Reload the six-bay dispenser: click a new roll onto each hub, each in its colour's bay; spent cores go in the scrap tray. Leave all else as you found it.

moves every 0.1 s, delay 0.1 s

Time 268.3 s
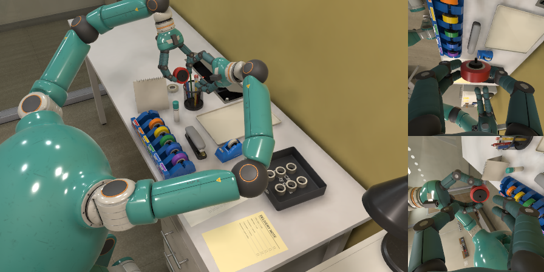C542 R495666506431540561528592471060t500461645i512538647m488538647e528674403 L480676519527593475584490553048t500532645i512467646m488467647e398653552

R509494492 L487518505514536492500e488509508
R504498497 L487518506514537493500e489508507
L487519506515537494500e490510507
L487518505515537494500e490511507
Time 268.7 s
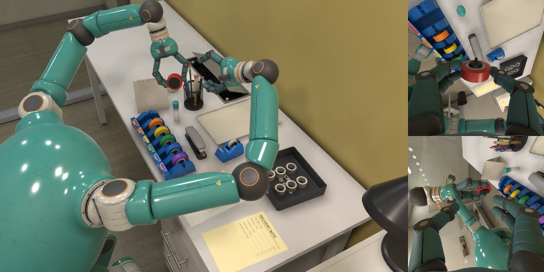C542 R500663502431540561528592471060t500461645i512538647m488538647e528674400 L475684522526595481596473496048t500532645i512467646m488467647e393657555

R500500500 L487517505514537495500e490509506
L486517505514537496500
L486517506514537496500
L487518506514538497500
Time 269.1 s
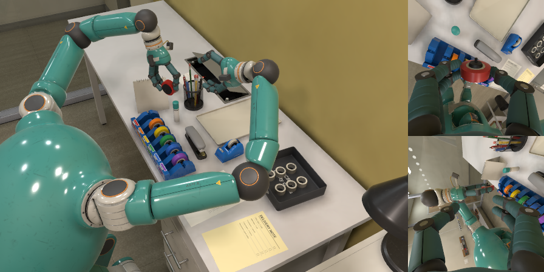C542 R500663502431540561528592471060t500461645i512538647m488538647e528673400 L469692524525596488575473440048t500532645i512467646m488467647e389662558

L487518505514538498500
L487517505514538498500
L487516506514538499500e488504503
L486517506513538500500
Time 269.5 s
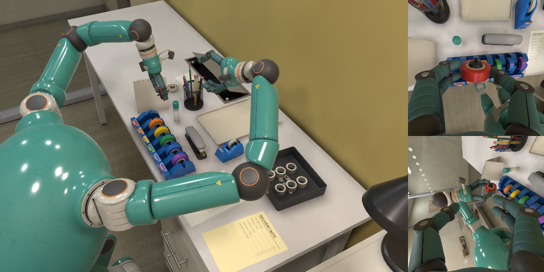C542 R500663502431540561528592471060t500461645i512538647m488538647e528673400 L463700527523597495529488405048t500532645i512467646m488467647e384667561

L486516505513538500500
L486517505513538501500
L487516505513538501500
L487516506513538502500
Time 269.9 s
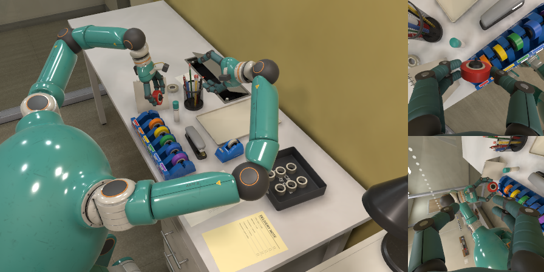C542 R500663502431540561528592471060t500461645i512538647m488538647e528674400 L457708529522598501472508404048t500532645i512467646m488467647e379669562

L487517505513538503500e488505502
L487517505512536503500e488504501
L489518504510530503500e490505501
L492521503507521503500e492507502
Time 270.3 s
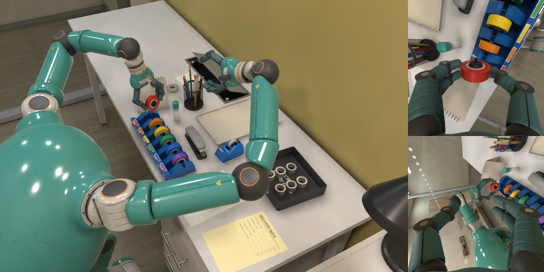C542 R500663502431540561528592471060t500461645i512538647m488538647e528674400 L451715532521597508425521437048t500532645i512467646m488467647e374672563

L496520502504512502500e497506501
L499515501
L500509500
hold
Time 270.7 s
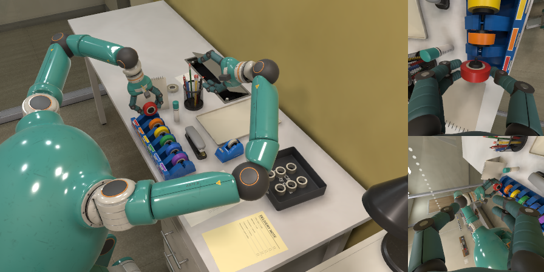C542 R500663502431540561528592471060t500461645i512538647m488538647e528673400 L449723533520597511413523456048t500532645i512467646m488467647e372675563

hold
hold
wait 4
L500504500500499500500
L500508499
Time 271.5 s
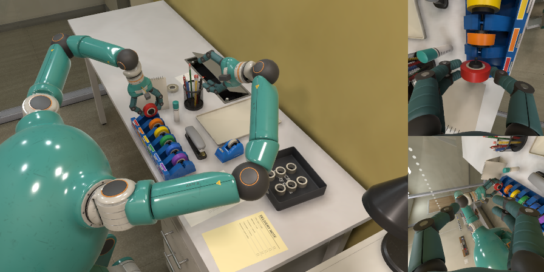C542 R500663502431540561528592471060t500461645i512538647m488538647e528674400 L449724533521597511413523456048t500532645i512467646m488467647e372675563

L499510500500498500500
L499510501
L499511501
L500512500
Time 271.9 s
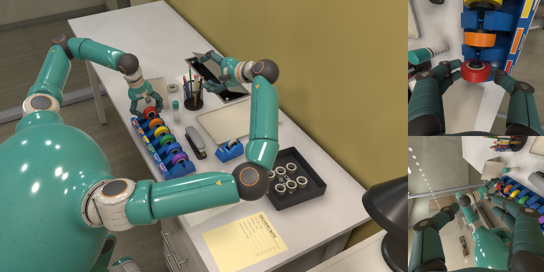C542 R500663502431540561528592471060t500461645i512538647m488538647e528674400 L449729533520597511414523454048t500532645i512467646m488467647e372677564

L500511500
L500509500
hold
hold
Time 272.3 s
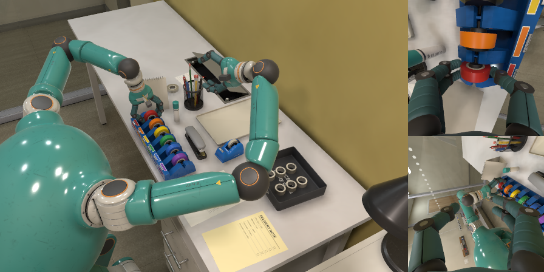C542 R500663502431540561528592471060t500461645i512538647m488538647e528674400 L449733533520597511414523454048t500532645i512466646m488467647e371679564

L500500499
hold
Lt500490498i500509499m500509498
Lt500497500i500503500m500503500
Lt500501500i500499500m500499500
Lt500502500i500498500m500498500
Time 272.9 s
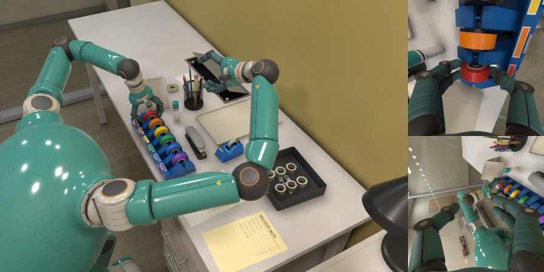C542 R500663502431540561528592471060t500461645i512538647m488538647e528674400 L449733533520597511414523454049t500533646i512466647m488467647e372679564

Lt500503500i500497500m500497500
Lt500503500i500497500m500497500
hold
Lt500503500i500500499m500499500
L500499500i500501500
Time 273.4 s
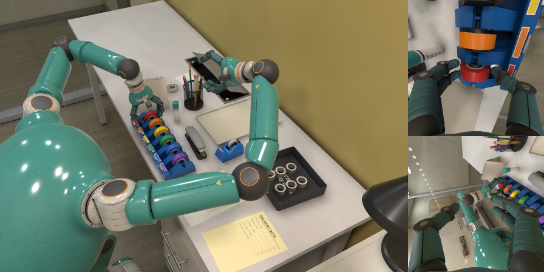C542 R500663502431540561528592471060t500461645i512538647m488538647e528674400 L449733533520597511414523454057t500536646i512462647m488463647e372679564

L500496500
L499490500
L497479499
L495469497
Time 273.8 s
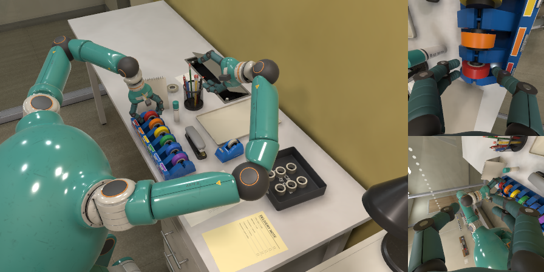C542 R500663502431540561528592471060t500461645i512538647m488538647e528674400 L448730533520597511414523454058t500538646i512463647m488463647e371678564

L493463496
L492461496e497482496
L494470497e498484496
L496481498e498491498
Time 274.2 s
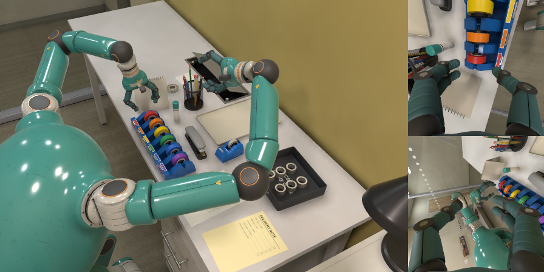C542 R500663502431540561528592471060t500461645i512538647m488538647e528673400 L445714531521597511414523454058t500538646i512463647m488463647e370672563

L498491499
hold
hold
hold
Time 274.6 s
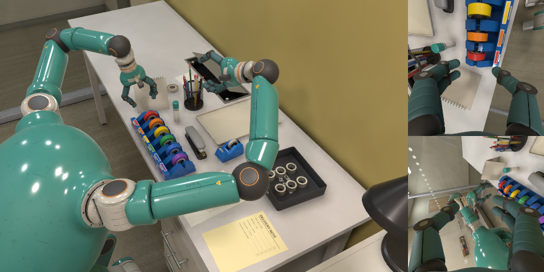C542 R500663502431540561528592471060t500461645i512538647m488538647e528674400 L445710531520597511414523454058t500538646i512463647m488463647e369669562

hold
hold
hold
hold
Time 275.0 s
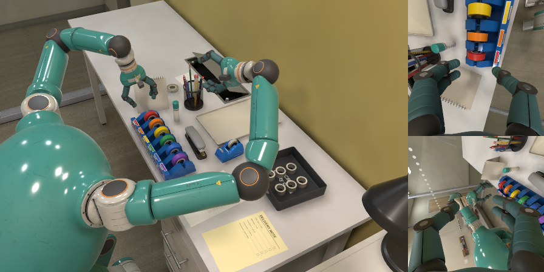C542 R500663502431540561528592471060t500461645i512538647m488538647e528674400 L445710531520597511414523454058t500538646i512463647m488463647e369669562

hold
hold
hold
hold
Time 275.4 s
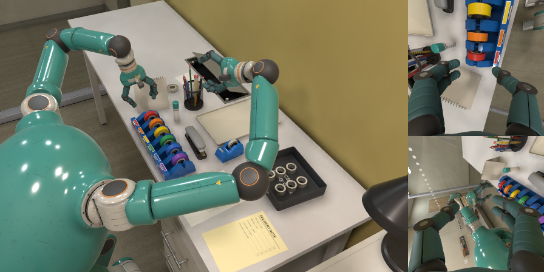C542 R500663502431540561528592471060t500461645i512538647m488538647e528674400 L445710531520597511414523454058t500538646i512463647m488463647e369669562

done
